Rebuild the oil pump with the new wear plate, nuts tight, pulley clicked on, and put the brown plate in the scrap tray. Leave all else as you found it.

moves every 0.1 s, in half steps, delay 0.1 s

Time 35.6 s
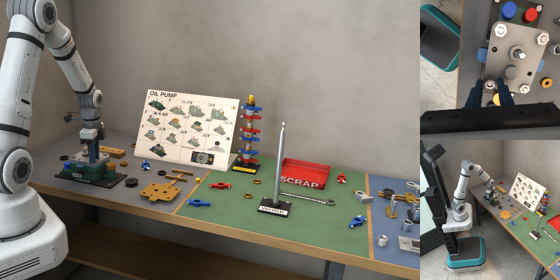C521 R400646567500600500519500598026e386515509

R498500499500614500500
R500500500500574500500
R500500500500530500500
hold
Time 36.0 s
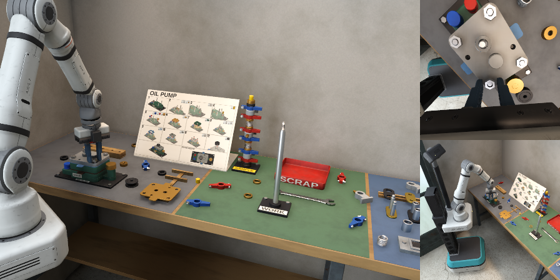C521 R400646567500600500580500560026e385515509

hold
R500500500500500500474
hold
hold
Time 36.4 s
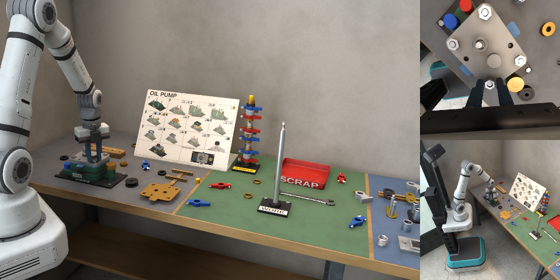C521 R400646567500600500582500557020e385515509

hold
R500500500500492500500
R500500500500452500500
R500498500500406500500
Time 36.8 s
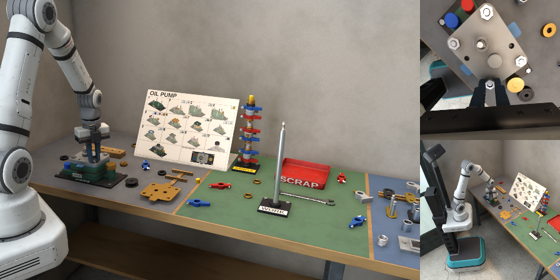C521 R400646567500600500579500561016e385515509

R500498500500382500500
R500498500501378498500
R500498500501378498500
R500498500500378500500
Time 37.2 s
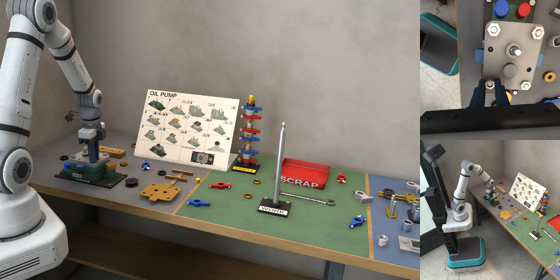C521 R400645567500600500509500600016e385515509

R500498500500378500500
R500498500500378500500
R500498500500376500500
R500498500502376501500
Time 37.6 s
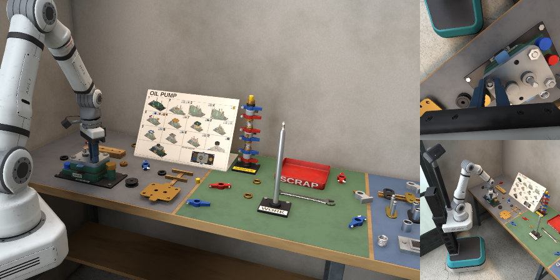C521 R400645567500600499430500571016e385515509

R501498498502378501500
R501498498503378500500
R501498498501378498500
R501498498501378498500
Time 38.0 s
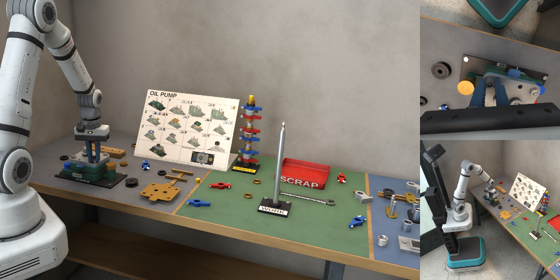C521 R399645567500600500400500491016e385515509

R501500498500378500500
R501500498500376500500
R501500498501376498500
R501500498501378498500
